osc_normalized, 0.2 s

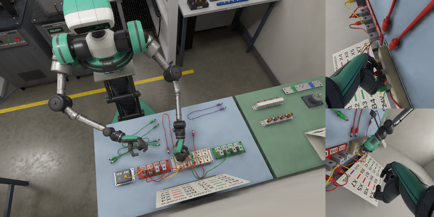R 633 83 1067, 95 25 -17, -26 97 0, 14, tips 17 27 107, 17 67 108, 7 43 75, -10 40 66, -22 39 59. L 686 335 897, 77 44 -46, -49 87 0, 2, tips 15 -34 106, 18 -58 108, 6 -45 63, -10 -43 56, -22 -42 50. Base. Camera 887 168 2021, -46 9 -88, 24 97 -3

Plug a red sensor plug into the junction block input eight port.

[0.000, 0.000, 0.000, 0.000, 0.000, 0.000, 0.71, 0.000, 0.000, 0.000, 0.000, 0.000, 0.000, 0.000, 0.000, 0.000, 0.000, 0.000, 0.000, 0.000, 0.000, 0.000, 0.004, -0.001, 0.053, 0.000, 0.000, 0.000, 0.99, 0.000, 0.000, 0.000, 0.000, 0.000, 0.000, 0.000, 0.000, 0.000, 0.000, 0.000, 0.000, 0.000, 0.000, 0.000, 0.000, 0.000, 0.000]
